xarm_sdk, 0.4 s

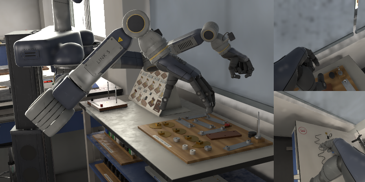R 401 -492 359, 0 0 -100, 97 -26 0, 96, tips 15 -12 123, 21 106 124, 4 106 125, -13 107 122, -28 104 102. L 717 164 269, 8 -23 -97, -93 -36 1, 11, tips 17 -29 107, 18 -66 108, 6 -44 74, -10 -40 66, -21 -39 60. Base. Camera 272 -1492 651, 1 97 -24, 100 -2 -5
right.set_servo_cartesian([400.7, -492.0, 359.1, -180.0, 0.2, 75.0])
right.set_gripper_position(850)
right.move_thumb(14.9, -12.1, 123.1)
right.move_index(21.1, 105.7, 124.2)
right.move_middle(3.9, 106.3, 125.3)
right.move_ring(-12.5, 106.7, 121.6)
right.move_little(-28.1, 104.4, 102.2)
left.set_servo_cartesian([717.1, 163.8, 268.8, 179.4, -14.3, -68.6])
left.set_gripper_position(96)
left.move_thumb(17.0, -28.7, 106.9)
left.move_index(17.8, -65.7, 108.1)
left.move_middle(6.2, -43.6, 74.3)
left.move_ring(-9.8, -40.3, 66.0)
left.move_little(-20.8, -38.9, 59.7)
base.move(0.0, 0.0, 0.0)

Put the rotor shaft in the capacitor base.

right.set_servo_cartesian([400.8, -492.3, 359.0, -180.0, 0.2, 75.0])
right.move_thumb(14.9, -12.0, 123.1)
left.set_servo_cartesian([759.8, 139.0, 177.4, 179.8, -17.8, -63.8])
left.set_gripper_position(98)
left.move_middle(6.2, -43.6, 73.6)
left.move_ring(-10.1, -40.4, 66.5)
left.move_little(-20.5, -38.9, 59.8)
base.move(0.0, -0.1, 0.0)
